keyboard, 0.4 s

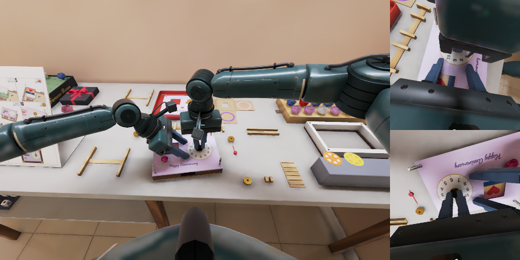R 15 404 354, -1 100 1, -99 -1 -11, 11. L -35 414 347, 65 76 8, 12 1 -99, 50. Base. Head 0 44. Camera 458, 0 69 72, 100 0 0

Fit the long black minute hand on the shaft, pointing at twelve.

R> r4 x11 L> x1
